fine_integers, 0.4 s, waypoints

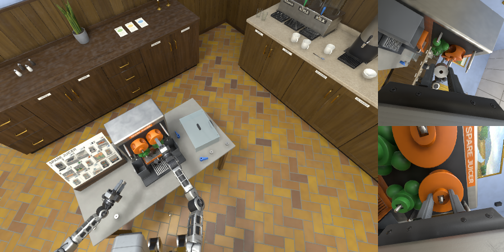R 766 -49 386, 87 49 0, 0 0 100, 37. L 524 209 299, 82 -57 -1, 14 20 97, 30. Base. Camera 190 -286 1574, 49 0 -87, -10 -99 -6
76601,-4923,38576,9200,15703,15777,3714,52404,20903,29912,13187,9151,5646,3028,0,0,0

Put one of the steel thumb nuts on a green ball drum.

76690,-4796,38581,9206,15711,15774,6013,52386,20909,29953,13182,9145,5649,2052,2,-4,-3
